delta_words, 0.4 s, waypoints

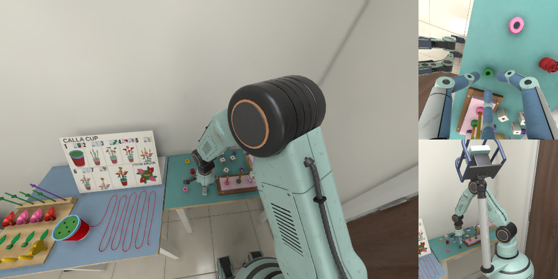R -17 669 321, 0 100 0, 6 0 100, 36, tips 0 -26 146, 22 13 146, -23 13 147. Base. Camera 1523, 0 72 69, 100 0 0

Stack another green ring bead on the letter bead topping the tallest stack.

R right 1 down 38 tipaway 0t500500500i500500500m500500500 B500500500
